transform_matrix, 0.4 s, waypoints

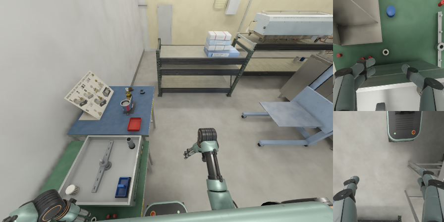R 396 -213 954, 0 0 -100, 0 100 0, 126, tips 0 -75 146, 12 74 147, -12 74 147. L 157 413 920, -12 5 -99, 23 97 2, 58, tips 0 38 145, 12 -37 146, -12 -37 146. Base. Camera 133 -4 1661, 67 -5 -74, -7 -100 0
right matrix: -1.000 0.000 -0.003 0.396 0.000 1.000 -0.001 -0.213 0.003 -0.001 -1.000 0.954; gripper: 0.126; thumb: 0.000 -0.075 0.146; index: 0.012 0.074 0.147; middle: -0.012 0.074 0.147
left matrix: -0.965 0.234 -0.121 0.157 0.230 0.972 0.047 0.413 0.129 0.017 -0.992 0.920; gripper: 0.058; thumb: 0.000 0.038 0.145; index: 0.012 -0.037 0.146; middle: -0.012 -0.037 0.146
base: 0.000 0.000 0.000

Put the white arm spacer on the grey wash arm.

right matrix: -1.000 0.000 -0.002 0.395 0.000 1.000 0.000 -0.214 0.002 0.000 -1.000 0.954
left matrix: -0.970 0.245 0.002 0.140 0.245 0.970 -0.001 0.407 -0.002 0.000 -1.000 0.816; index: 0.012 -0.038 0.146; middle: -0.012 -0.038 0.146
